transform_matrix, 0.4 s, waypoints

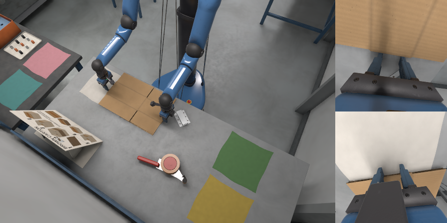R 529 -263 19, 0 0 -100, -100 -2 0, 47. L 520 209 12, 0 0 -100, -100 -2 0, 46. Base. Camera 950 548 1239, -34 -27 -90, -53 85 -5
right matrix: 0.019 -1.000 0.000 0.529 -1.000 -0.019 -0.001 -0.263 0.001 0.000 -1.000 0.019; gripper: 0.047
left matrix: 0.019 -1.000 0.000 0.520 -1.000 -0.019 -0.003 0.209 0.003 0.000 -1.000 0.012; gripper: 0.046
base: 0.000 0.000 0.000

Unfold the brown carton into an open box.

right matrix: 0.019 -1.000 0.000 0.529 -1.000 -0.019 0.000 -0.259 0.000 0.000 -1.000 0.018
left matrix: 0.020 -1.000 0.004 0.520 -1.000 -0.020 0.005 0.205 -0.005 -0.004 -1.000 0.012
